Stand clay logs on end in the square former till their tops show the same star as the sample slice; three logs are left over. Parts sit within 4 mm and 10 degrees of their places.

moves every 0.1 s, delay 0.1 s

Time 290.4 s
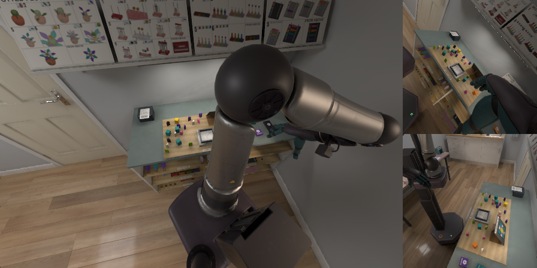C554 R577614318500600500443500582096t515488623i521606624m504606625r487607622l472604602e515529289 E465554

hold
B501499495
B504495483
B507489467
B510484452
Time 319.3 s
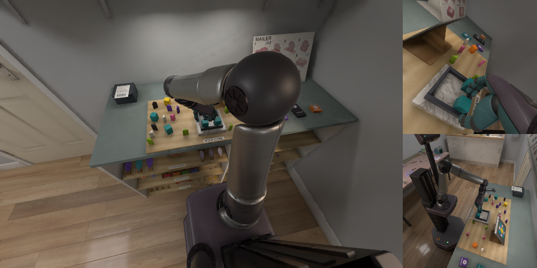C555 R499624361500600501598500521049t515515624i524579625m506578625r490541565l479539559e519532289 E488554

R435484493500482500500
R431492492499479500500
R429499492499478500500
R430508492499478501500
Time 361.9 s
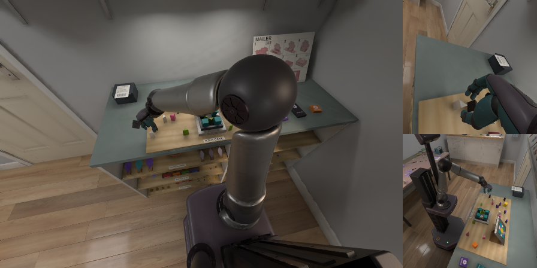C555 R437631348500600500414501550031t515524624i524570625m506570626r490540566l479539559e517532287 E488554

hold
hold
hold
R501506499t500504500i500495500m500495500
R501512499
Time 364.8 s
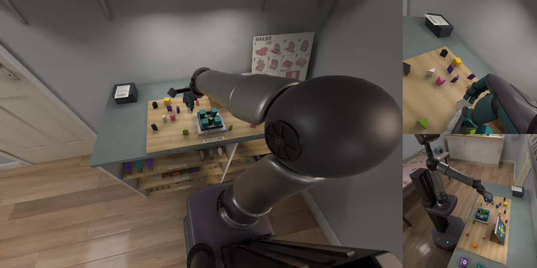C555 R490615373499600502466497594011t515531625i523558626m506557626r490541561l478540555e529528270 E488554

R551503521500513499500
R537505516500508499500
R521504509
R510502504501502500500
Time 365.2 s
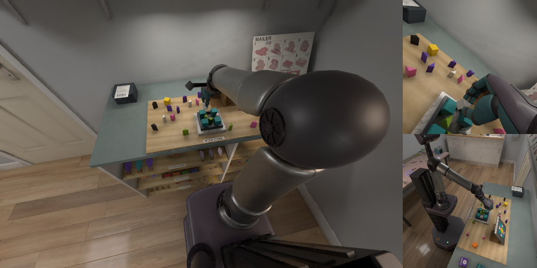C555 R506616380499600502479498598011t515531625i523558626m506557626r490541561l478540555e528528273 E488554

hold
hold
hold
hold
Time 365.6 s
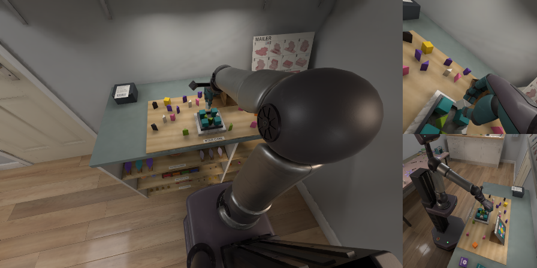C555 R508616381499600503481497598011t515531625i523558626m506557626r490541561l478540555e528528273 E488554

R501502500498498500500
R501505501496496501500
R501513501496496502500
R501520500
R501524499499499501500
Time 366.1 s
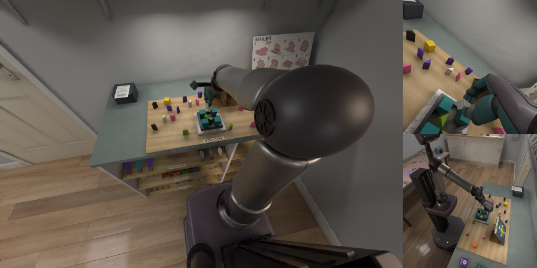C555 R508619381498600499477500597011t515531625i523558626m506557626r490541561l478540555e527529277 E488554

R501524499
R501520500
R501516500
R500511500
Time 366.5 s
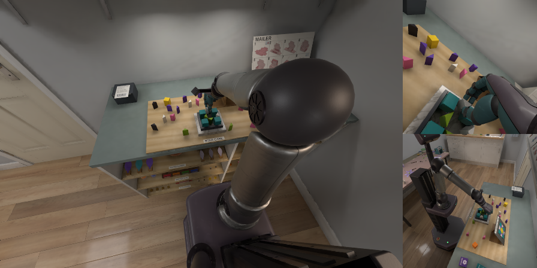C555 R508627381498600499477501597011t515531625i523558626m506557626r490541561l478540555e527529281 E488554

R500507499
hold
hold
R501500499
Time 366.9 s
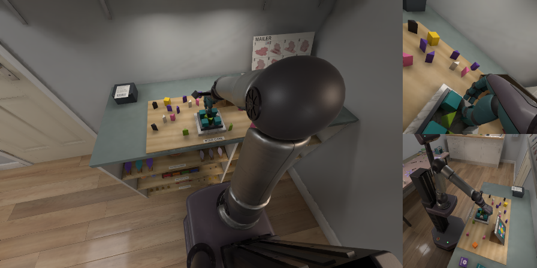C555 R508629381498600499477501597011t515531625i523558626m506557626r490541561l478540555e526529282 E488554

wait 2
Rt500505499i500498500m500497499
Rt500502500i500499500m500499500
Rt500499500i500501500m500501500
Rt500497500i500503500m500503500
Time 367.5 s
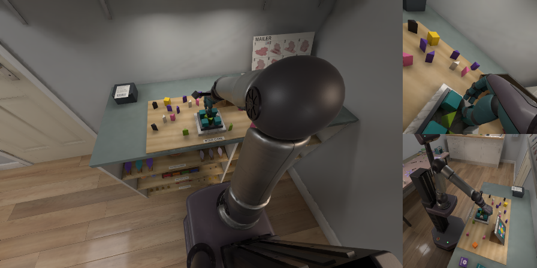C555 R508629381498600499477501597013t515531625i524559626m506558626r490541561l478540555e526529282 E488554

Rt500495500i500505500m500505500
Rt500485499i500517499m500518499r500500502l500500502
Ri500517499m500518499r500499503
Rr500499503
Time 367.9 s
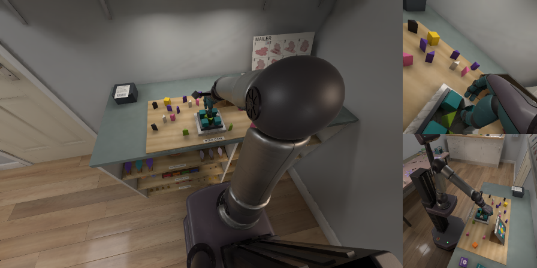C555 R508629381498600499477501597041t515518624i524574625m506574626r490541562l478540556e526529282 E488554

Rt500497500i500505500r500500502l500500502
Rr500500502
R500498500r500500502
R499491500
R495482502500501500500l501499501
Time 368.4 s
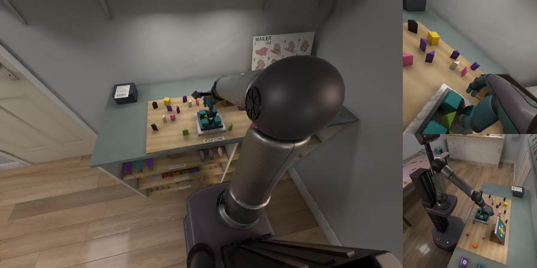C555 R508629381498600499477501597049t515515624i524578625m506578625r490540566l478540558e526529282 E488554

R480476509500503500500
R464475517500505500500
R449480523500508499500
R442487526500510499500
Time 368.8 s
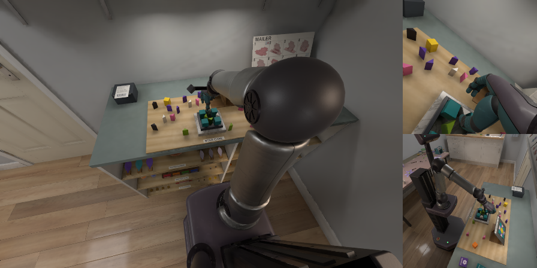C555 R500622385498600498480501598049t515515624i524578625m506578625r490540566l479539559e523530283 E488554

R439492527501511499500e460511523
R438495528501512500500
R437498528501512500500
R437500528501513499500
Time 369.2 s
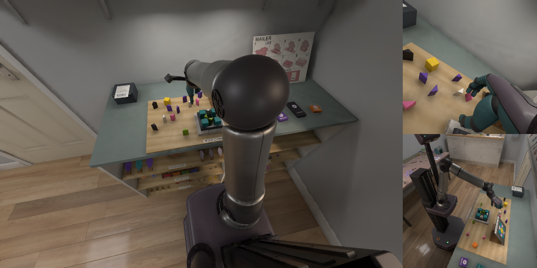C555 R480619394499600499493501600048t515515624i524578625m506578625r490540566l479539559e510534291 E488554

R438504528501512499500
R439508527501512499500
R442517526501511500500
R448524523501509500500
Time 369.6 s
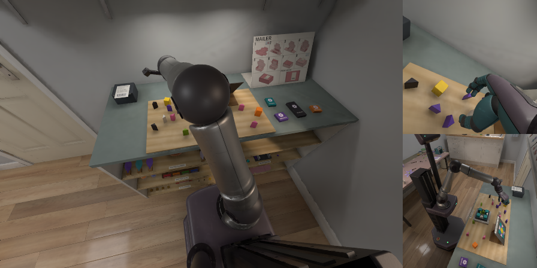C555 R460621403500600499507501600048t515515624i524578625m506578625r490540566l479539559e493544299 E488554

R463528517501507500500
R479527510
R492519504
hold
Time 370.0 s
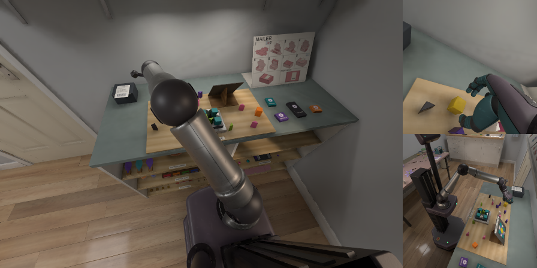C555 R448630409500600500514500599048t515515624i524578625m506578625r490540566l479539559e484552305 E488554

hold
hold
hold
R501506499t500505500i500495500m500495500
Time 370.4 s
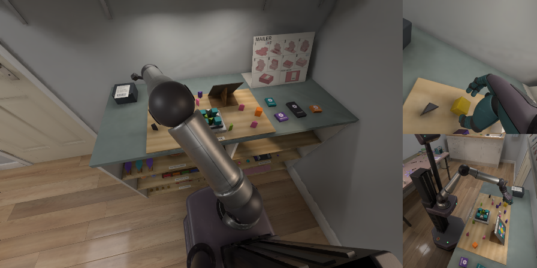C555 R447632409500600500514500599048t515515624i524578625m506578625r490540566l479539559e483553305 E488554

R501512499500501500500
R501512499t500505500i500495500m500495500
Rt500504500i500495500m500495500
Rt500504500i500495500m500495500
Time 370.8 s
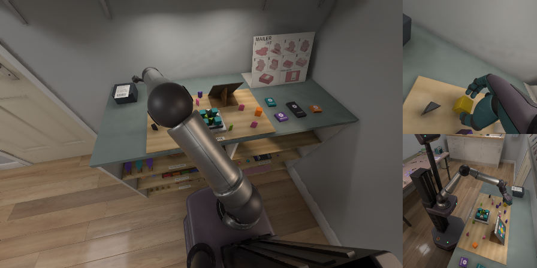C555 R447635409500600500515500599036t515521624i524572625m506572625r490540566l479539559e482554305 E488554

Rt500504500i500495500m500495500
Rt500504500i500495500m500495500
Rt500504500i500495500m500495500
Rt500504499i500498499m500498499
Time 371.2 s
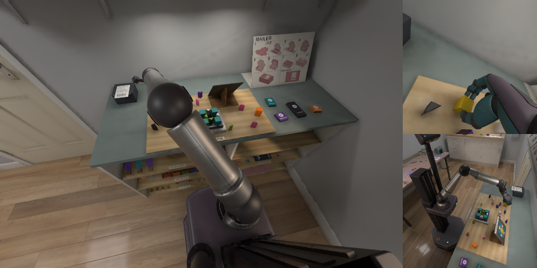C555 R447635409500600500515500599029t515523625i524567626m506567626r490540566l479539559e482554305 E488554

R501498499t501513497i499496499m500495498r500500498l500500498
R501490499t502521494i499492497m500492496r500500497
R502477499500502500500t502521494i499490497m499491496r500500497l501500497
R507459496501508500500t502521494i499489497m499489496r500500497
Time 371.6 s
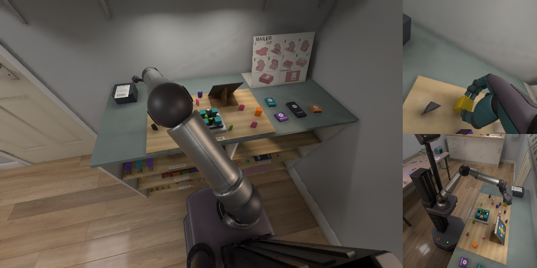C555 R447633409500600500516500599026t515525624i524567625m506567625r490540563l479539557e482553305 E488554

R515446491501514500500r500500497l501501498
R527445483500520500500r500500497l500501498
R538450476500525500500r500500497l500500498
R548461470500529500500r500501497l500500498
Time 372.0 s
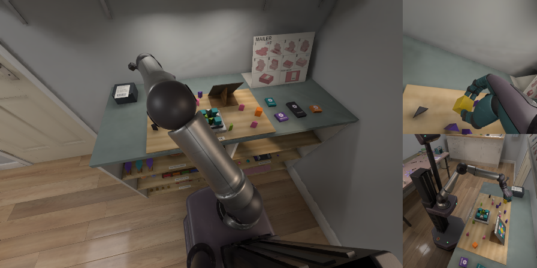C555 R454616405500600500535500594026t515525624i524566625m506566625r490540560l479540554e485548298 E488554

R555471466500532500500
R560482463499534500500r500501498l500501498
R562489462499535500500
R563495461499535500500
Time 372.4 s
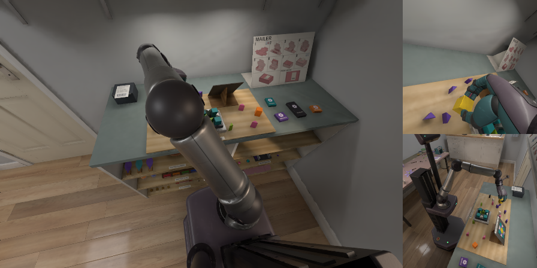C555 R472609393499600500567500575026t515525624i524566625m506566625r490541557l478541552e489542289 E488554

R563499461500534500500r500501499l500501499
R563502461500533499500
R562504461499532499500
R562509462499529499500r499502499
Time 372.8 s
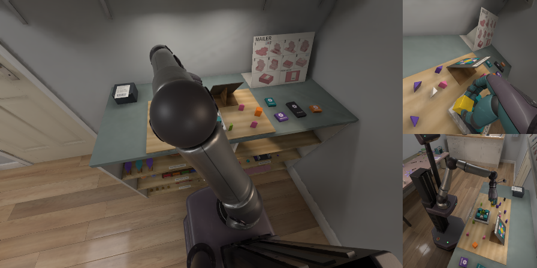C555 R492609381500600501589500545026t515525624i524566625m506566625r490542556l478542551e494538283 E488554

R558514464499525500500
R546519472499519500500
R531521481499512500500
R517516490500507499500
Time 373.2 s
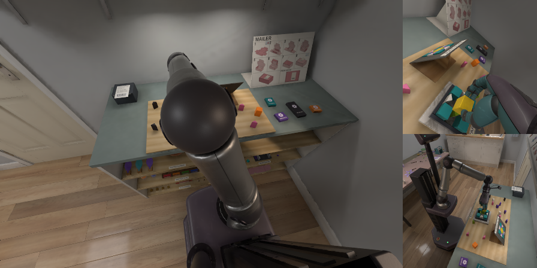C555 R508614372499600500597501522026t515525624i524566625m506566625r490543556l478542551e498535280 E488554

hold
R503502497500501500500
hold
hold
hold
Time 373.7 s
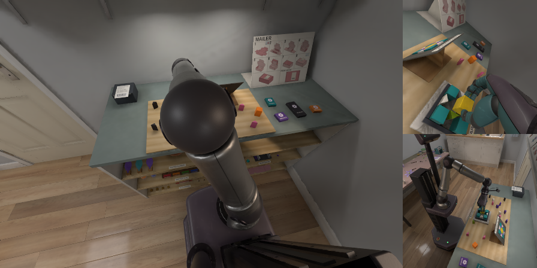C555 R510616370500600500598500520026t515525624i524566625m506566625r490543556l478542551e498535280 E488554

R503502500500500502500
R504504501500500503500
R504507501
R502507501
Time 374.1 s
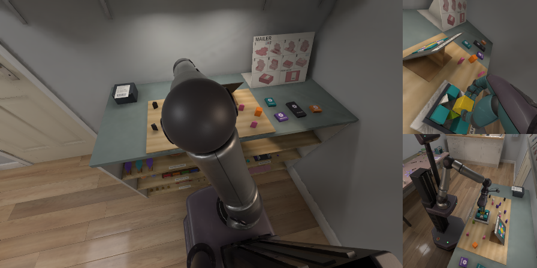C555 R510618371498600500598502520026t515525624i524566625m506566625r490543556l478542551e498535280 E488554

R501506500
hold
hold
hold
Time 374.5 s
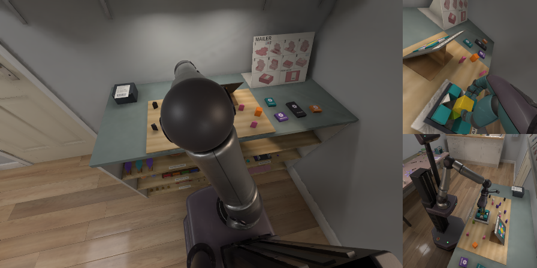C555 R510619371497600500598503520026t515525624i524566625m506566625r490543556l478542551e498536281 E488554

hold
R501507499
R501514498
R501518498
R501516499
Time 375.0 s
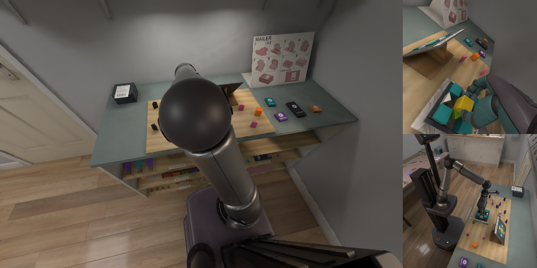C555 R510623371497600500598503520026t515525624i524566625m506566625r490543556l478542551e496536282 E488554

R501510499t501522494m500491497
R501506499
hold
hold
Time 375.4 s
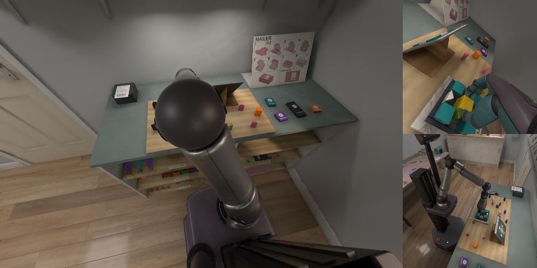C555 R510626371497600500598503520026t515526624i524566625m506567625r490543556l478542551e495537282 E488554

hold
hold
Rt501511498i499495499m500495499
Rt501500500i500499500m500499500
Rt500498500i500502500m500502500
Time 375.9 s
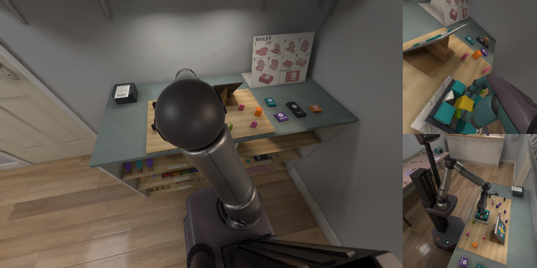C555 R510626371497600500598503520027t515525624i524567625m507567626r490543556l478542551e495537282 E488554

Rt500496500i500504500m500504500
Rt500495500i500507500m500508500r500499502l500499501
Rt500496500m500506500r501496504l501497503
Rt500498500r500499505l500499504
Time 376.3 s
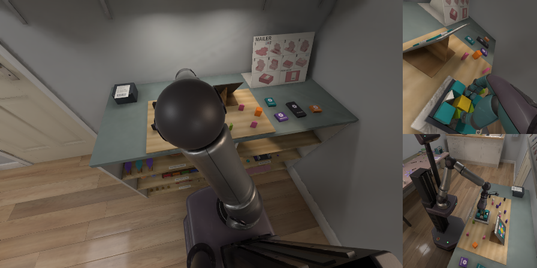C555 R510626371497600500598503520038t515520625i524573625m507573626r490542557l478541551e495537282 E488554

Rr500499503l501499503
R503498499r500501504l500501504
R507494497500502500500
R517492493500508500500r500501503
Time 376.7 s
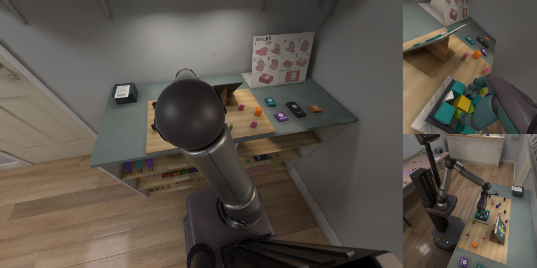C555 R510626371497600500598503520041t515519625i524574625m507575626r490541562l478540557e496537282 E488554

R531492487500517500500r500500502l500500501
R544495483500525499500
R549499481499532499500r500499501
R550505480499534499500r500499501l501499501
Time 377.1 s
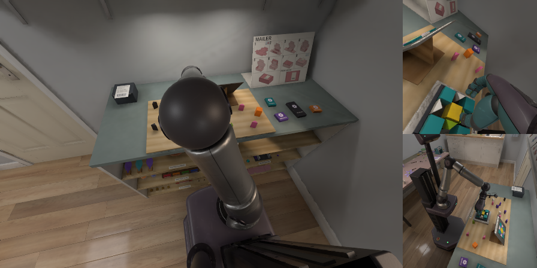C555 R520624367498600501600502500041t515519625i524574625m507575626r490541565l478540558e497536283 E488554

R548513481499535498500
R540518484499529498500
R526521489499520499500m500499500l500499501
R513518494500511500500
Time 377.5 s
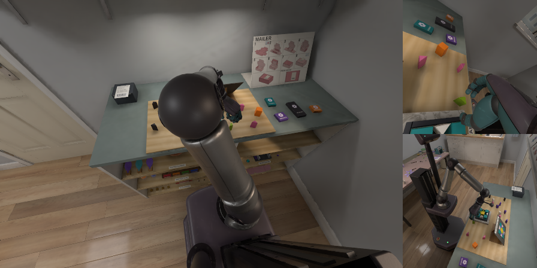C555 R535628361500600500593500464041t515519625i524574625m507575626r490540566l479539559e494540290 E488554

R506511497500505500500
hold
hold
hold
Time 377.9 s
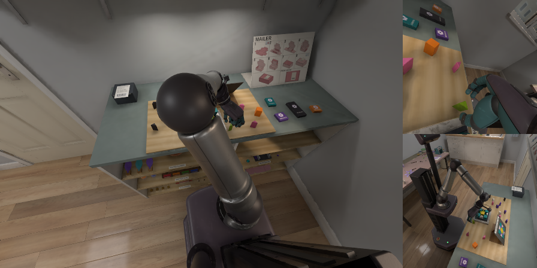C555 R537632360500600500591500458041t515519625i524574625m507574626r490540566l478539560e493541292 E488554

hold
Rt500506500i499495500m500494500
hold
R500500500500501500500t500505500i500495500m500494500
Rt500505500i500495500m500494500
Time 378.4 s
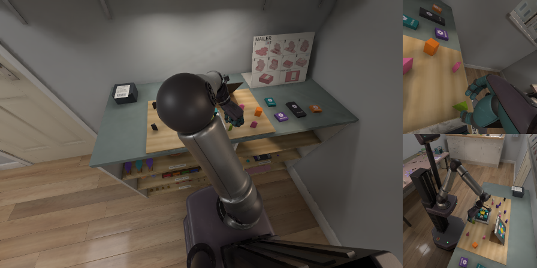C555 R537632360500600500591500458030t515524625i523569625m507568626r490540566l478539560e492541293 E488554

Rt500505500i500495500m500494500
R501501500501501500500t500505500i500495500m500494500
R502506499t500505500i500495500m500494500
R502511499t500505500i500495500m500494500
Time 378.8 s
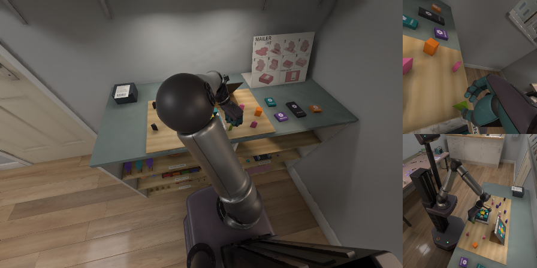C555 R537633361500600500590500456017t515530625i524563625m507560626r490540566l478539560e492541293 E488554

R501510499t500505500i500495500m500494500
Rt500505500i500495500m500494500
R501502499i500495500m500496499
Rt500500499i500494500m500499499
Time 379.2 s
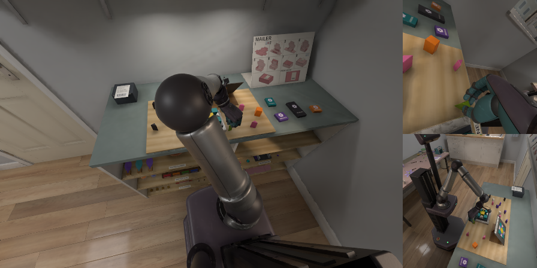C555 R537635361500600500590500456007t515534625i524557626m507555627r490540566l478539560e491542294 E488554

Rt500500499i500494500
Rt500506499i500499499m499496499
Rt501511497i499499498m499495498r500500498l501501498
Rt501513497i499499498m499495498r500500497
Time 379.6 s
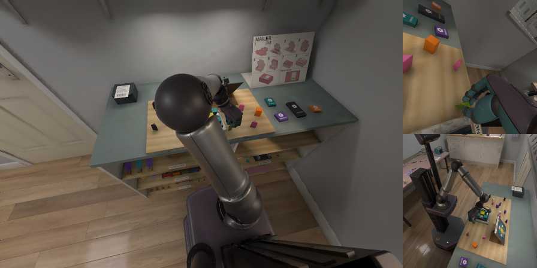C555 R537635361500600500590500456005t515534625i524555625m506554626r490540565l479539559e491542294 E488554

Ri499496499m500494498r500500497l501501497
R501498499t500508498i499496499r500500497
R501491499t500507498m500494497r500500497l500500498
R500481500500498500500t500508498r500500497l500500498
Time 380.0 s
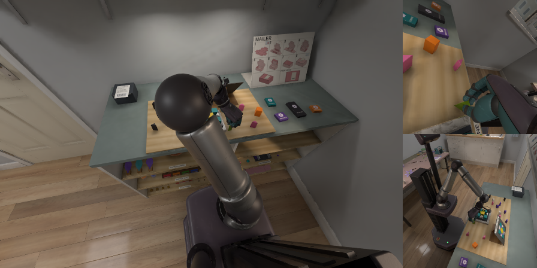C555 R537635360500600500590500456005t515535625i524555626m507555626r490540561l479540556e491542294 E488554

R497465501500490500500t500507498i499497499l500500498
R492453504500480500500m500495498r500501498l500501498
R480451510500470500500
R469457516500465500500t500508498
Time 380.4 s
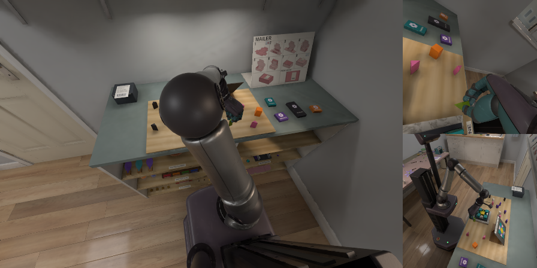C555 R534622362500600500596500474005t515535625i524555626m507555626r490541559l479541553e498536285 E488554

R457473522500463500500t500509497m499494497r499501499l500500499
R451487525500465500500t500508498
R457498521500474500500m499495498
R469504515500483500500
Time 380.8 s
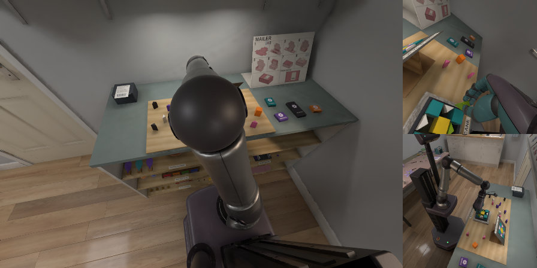C555 R519615370500600500599500512005t515535625i523555626m506555626r490542558l478541553e500534280 E488554

R483504508
hold
hold
R501500500
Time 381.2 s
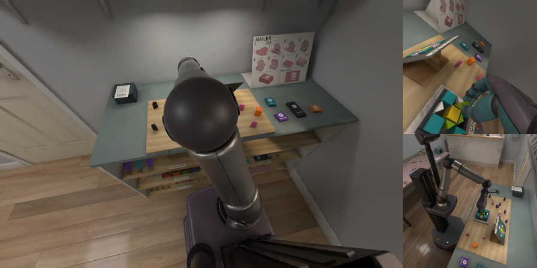C555 R515616372500600500598500519005t515535625i523555626m506555626r490542558l478541553e499535281 E488554

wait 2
R504502500498498503500
R505504501497496506500
R505506501497496506500
R504508501t499507498r500500501l501500501
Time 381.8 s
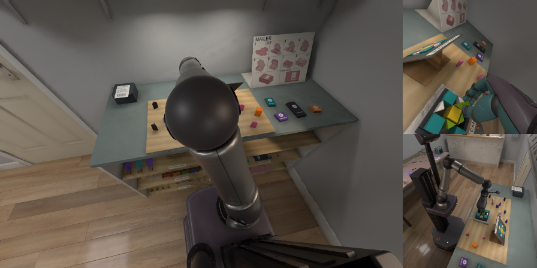C555 R515617372496600498598504522005t515535625i523555626m506555626r490542558l478541553e500535282 E488554

R502506500
hold
hold
hold
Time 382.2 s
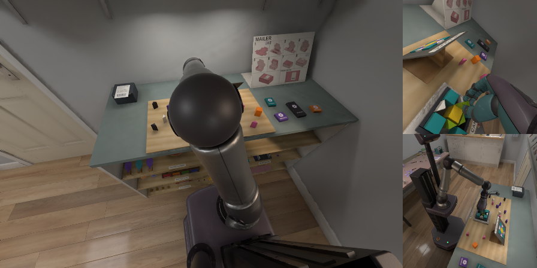C555 R516619372494600496597506523005t515535625i523555626m506555626r490542559l479541553e500535282 E488554

R501507499
R501515499
R501518499500500501500
R501515499500500502500
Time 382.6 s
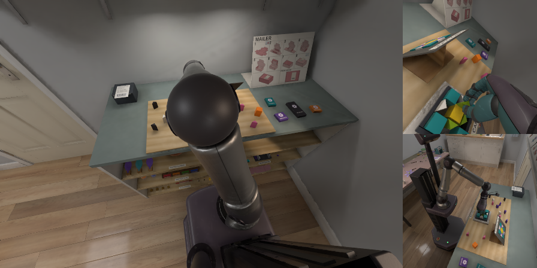C555 R516623372494600496597507523005t515535625i523555626m506555626r490542559l479541553e499536283 E488554

R501510499
R501506499
hold
hold
